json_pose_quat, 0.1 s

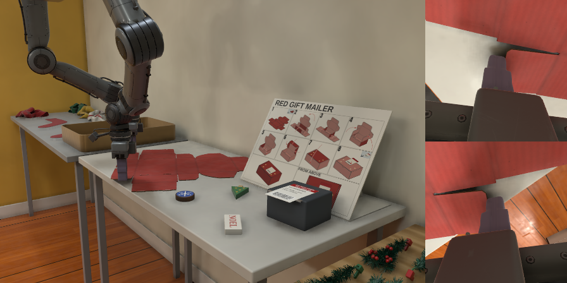R 176 -105 24, 0 0 -100, -48 -88 1, 0. L 358 229 24, 0 1 -100, -47 -88 -1, 0. Base. Camera -269 -1239 392, 57 80 -21, 82 -58 0
{"right": {"position": [0.176, -0.105, 0.024], "rotation": [0.002, 0.969, -0.245, -0.002], "gripper": 0.000}, "left": {"position": [0.358, 0.229, 0.024], "rotation": [0.005, -0.971, 0.241, -0.001], "gripper": 0.000}, "base": [0.000, 0.000, 0.000]}

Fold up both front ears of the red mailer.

{"right": {"position": [0.180, -0.098, 0.041], "rotation": [-0.001, 0.969, -0.246, 0.000]}, "left": {"position": [0.355, 0.222, 0.040], "rotation": [0.002, -0.971, 0.241, 0.000]}}
